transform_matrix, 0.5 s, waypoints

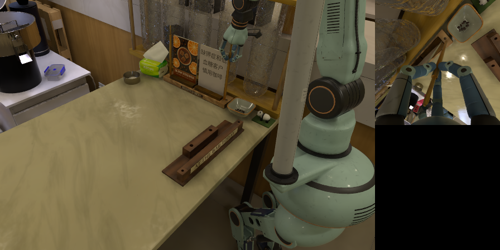R 434 43 247, 23 -4 -97, -61 78 -17, 6, tips 0 -12 145, 10 5 145, -9 5 145. Base. Camera -457 688 749, 69 -36 -63, -43 -90 3
matrix: -0.762 -0.605 0.231 0.434 -0.628 0.777 -0.036 0.043 -0.158 -0.172 -0.972 0.247; gripper: 0.006; thumb: 0.000 -0.012 0.145; index: 0.010 0.005 0.145; middle: -0.009 0.005 0.145
base: 0.000 0.000 0.000

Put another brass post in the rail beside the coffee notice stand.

matrix: -0.761 -0.606 0.231 0.434 -0.629 0.777 -0.035 0.040 -0.158 -0.171 -0.972 0.246; gripper: 0.002; thumb: -0.002 0.004 0.136; index: -0.008 -0.005 0.134; middle: 0.011 -0.007 0.130
